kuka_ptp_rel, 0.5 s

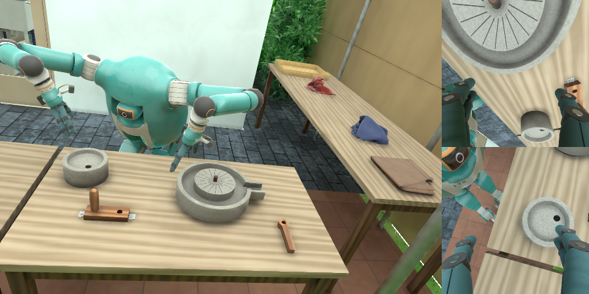R joints 124 65 -73 104 128 -85 27, 428 -65 186, -28 32 -91, 75 66 0, 126, tips 0 -75 146, 12 74 147, -12 74 147. L joints 139 118 -99 116 -61 92 23, 377 390 163, -5 -23 -97, 100 -7 -4, 126, tips 0 76 145, 12 -74 146, -12 -74 147. Torso joints 356. Base. Camera 1233 716 778, -84 -19 -51, -32 93 17

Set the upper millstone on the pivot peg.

R: PTP_REL {A1 -6.47, A2 6.40, A3 0.66, A4 2.43, A5 1.53, A6 11.17, A7 8.04}
L: PTP_REL {A1 -5.36, A2 -9.14, A3 -1.29, A4 0.56, A5 12.07, A6 -19.83, A7 3.76}
